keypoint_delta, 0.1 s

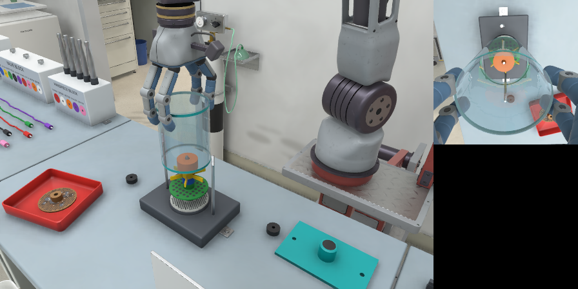R -62 263 535, 0 100 0, -63 0 -78, 83, tips 19 -52 147, 18 48 147, -18 48 147, -18 -51 147. Base. Camera 511, 0 53 85, 100 0 0

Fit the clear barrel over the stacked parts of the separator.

R501522500491500488509500512t500510500i500480499m500480499r500524499 B500500500
